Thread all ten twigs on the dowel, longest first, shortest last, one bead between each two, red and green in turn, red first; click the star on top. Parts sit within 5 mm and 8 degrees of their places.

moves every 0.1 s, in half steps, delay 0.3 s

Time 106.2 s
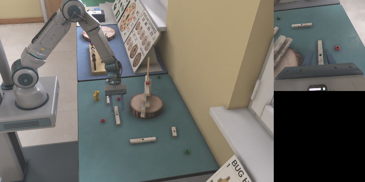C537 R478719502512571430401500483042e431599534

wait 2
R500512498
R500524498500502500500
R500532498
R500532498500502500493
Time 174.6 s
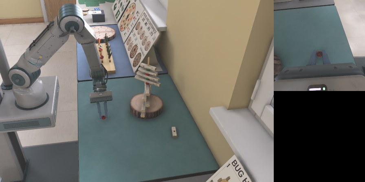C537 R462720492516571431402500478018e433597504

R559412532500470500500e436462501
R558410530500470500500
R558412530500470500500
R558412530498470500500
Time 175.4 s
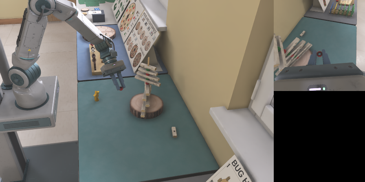C537 R485683505540571442418500443018e407580506

R563414531500470500500
R562418529500470500500
R563422531500472500500
R558434528500482498500e519508487
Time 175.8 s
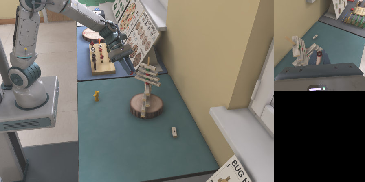C537 R498664511552571452432500427018e399577507

R552454522500490498500
R539480513
R527498508
R514508503
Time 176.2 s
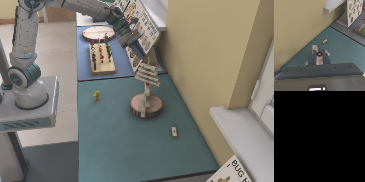C537 R511647518560571462447500415018e399578506

R506508500
hold
hold
hold
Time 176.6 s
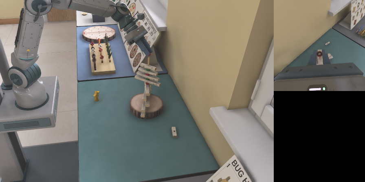C537 R517646520561571463448500414018e405580504

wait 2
R498508500
R498516500
R500520500
R500524500
R500538500
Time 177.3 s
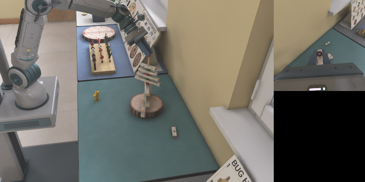C537 R517647520561571463448500414018e405580504

R500548500
R500540500
R500524500500500500514
R500510500
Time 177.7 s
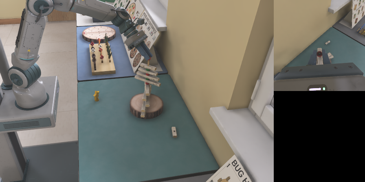C537 R517652520561571463448500414018e407581504

hold
hold
hold
hold
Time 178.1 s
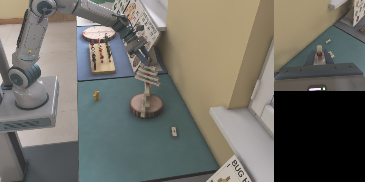C537 R517658520561571463448500414032e409582504

R496490502500500500510
R496478502500502502500
R513468489502506504500
R538468473504514506500
R561484455509522509500
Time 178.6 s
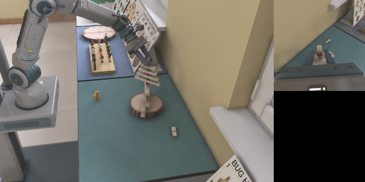C537 R517657520560571463448500414042e409581504

R574502444511528513500
R577524436511532513500
R572542438513534513500
R560558439513534513500
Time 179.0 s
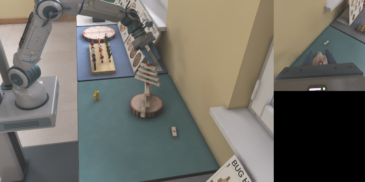C537 R525652514552576460438501421042e415585502

R552568442513532511500
R544578445515532509500e573582482
R536582449517534509500
R526588450517534509500
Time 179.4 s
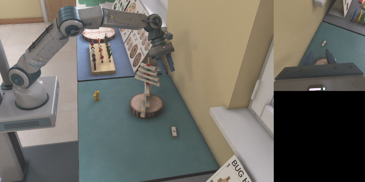C537 R540662501533584457421500439042e435599499

R521590454517532507500
R515592457519532507500
R511592459518532505500
R507594461518532505500
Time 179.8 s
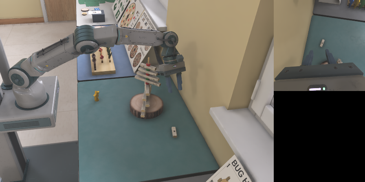C537 R547680490517591462409500460042e449617496

R503594464520530502500
R499594466520530502500
R498588468516526501500
R498574478510518501500
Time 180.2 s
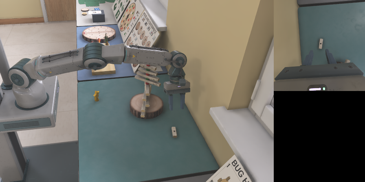C537 R549699482505596472402500482042e457635493

R499558484506510500500
R499536492
R500516496
R500504500
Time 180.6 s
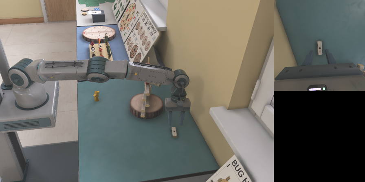C537 R549717476500598482400500499042e461649489

hold
hold
hold
R500500500
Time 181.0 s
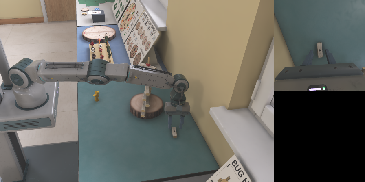C537 R549720475500598483400500499042e461651488

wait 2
R498512500
R498526498
R498534498
R500532498500502500493
R500522498
hold
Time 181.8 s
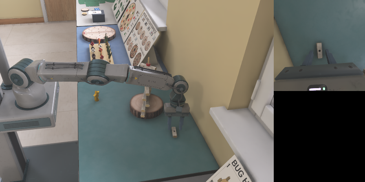C537 R548723475500598483400500499042e461652488

R500502500
R500500500
R500502500500500500477
hold
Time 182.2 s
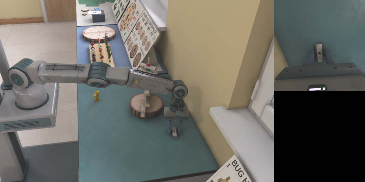C537 R548728474500598483400500500035e461654488

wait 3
R500500500500500500490
hold
hold
R496480502500498500500
R492458505500496500500e491464485
